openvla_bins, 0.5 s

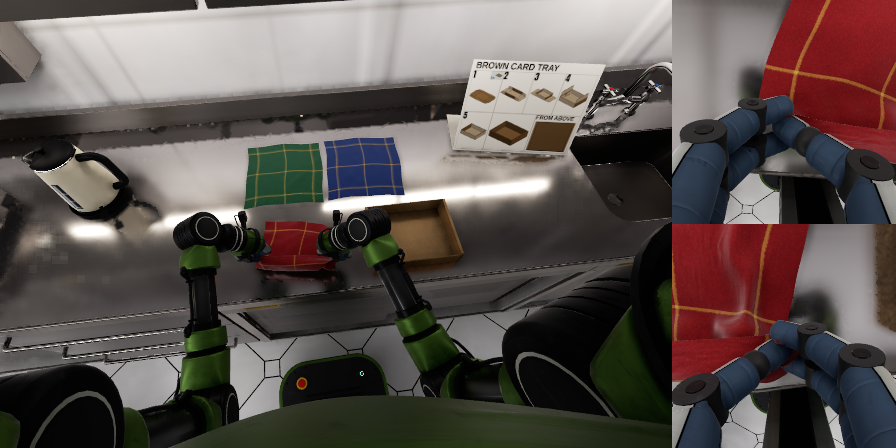R -3 86 854, -1 35 94, 100 -4 2, 0, tips 0 -4 144, 12 0 146, -12 4 147. L -221 87 845, -2 35 94, 99 -12 6, 0, tips 0 1 143, 12 -3 147, -12 0 145. Base. Camera 873, 0 -48 -88

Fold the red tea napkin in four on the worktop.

133 117 146 122 133 135 1 128 128 128 128 128 128 128 128 128 133 104 152 122 129 130 0 128 128 128 128 128 128 128 128 128 128 128 128
